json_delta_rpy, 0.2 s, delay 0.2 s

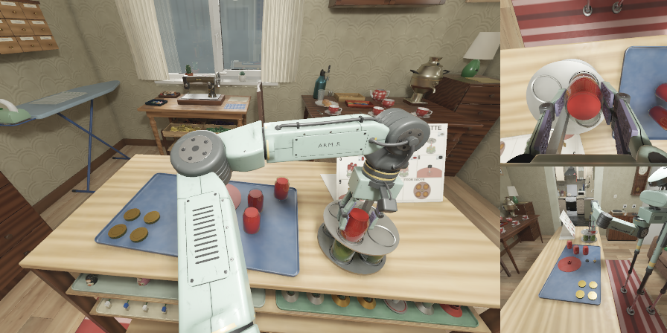R 599 -238 160, 0 0 -100, 9 100 0, 57. Base. Camera 244 6 559, 82 6 -57, 7 -100 0

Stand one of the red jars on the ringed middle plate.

{"arm": {"grip": 0.56}}
